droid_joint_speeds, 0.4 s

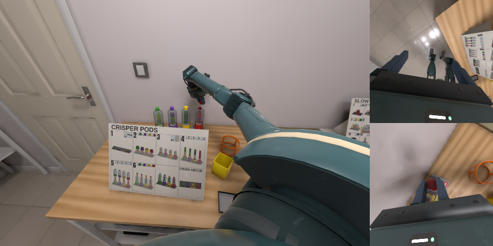R joints 77 49 -58 49 -140 97 80, 557 -595 230, 0 -49 -87, -100 -1 0, 24. L joints 128 43 -111 89 117 -97 43, 473 236 384, 0 0 -100, 0 -100 0, 110. Torso joints 427. Base. Head -41 36. Camera 95 -57 571, 61 -53 -58, -66 -75 0

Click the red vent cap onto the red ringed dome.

[-0.13, 0.00, 0.00, 0.08, 0.02, -0.06, 0.12, 0.87, 0.00, 0.00, 0.00, 0.00, 0.00, 0.00, 0.00, 0.00, 0.000, 0.000, 0.000, 0.000, 0.00, 0.00]
